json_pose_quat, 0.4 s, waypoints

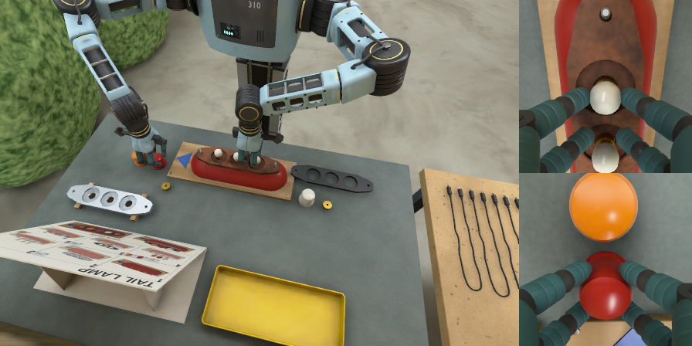R 471 -206 857, 0 0 -100, -100 -8 0, 20, tips 19 -18 130, 19 18 130, -19 19 130, -19 -19 131. L 415 113 918, 0 0 -100, 100 7 0, 21, tips 19 18 132, 19 -19 131, -19 -17 131, -19 17 131. Base. Camera 854 265 1570, -51 -14 -85, -29 96 1
{"right": {"position": [0.471, -0.206, 0.857], "rotation": [0.000, -0.734, 0.679, 0.001], "gripper": 0.020, "thumb": [0.019, -0.018, 0.130], "index": [0.019, 0.018, 0.130], "middle": [-0.019, 0.019, 0.130], "ring": [-0.019, -0.019, 0.131]}, "left": {"position": [0.415, 0.113, 0.918], "rotation": [0.001, -0.681, -0.733, 0.000], "gripper": 0.021, "thumb": [0.019, 0.018, 0.132], "index": [0.019, -0.019, 0.131], "middle": [-0.019, -0.017, 0.131], "ring": [-0.019, 0.017, 0.131]}, "base": [0.000, 0.000, 0.000]}

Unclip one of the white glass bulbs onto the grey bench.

{"right": {"position": [0.470, -0.206, 0.856], "rotation": [0.000, -0.734, 0.679, 0.000], "gripper": 0.005, "thumb": [0.019, -0.011, 0.128], "index": [0.021, 0.002, 0.124], "middle": [-0.017, 0.006, 0.126], "ring": [-0.017, -0.003, 0.125]}, "left": {"position": [0.415, 0.114, 0.917], "gripper": 0.003, "thumb": [0.019, 0.001, 0.123], "index": [0.019, 0.008, 0.117], "middle": [-0.019, 0.008, 0.118], "ring": [-0.019, -0.008, 0.118]}}
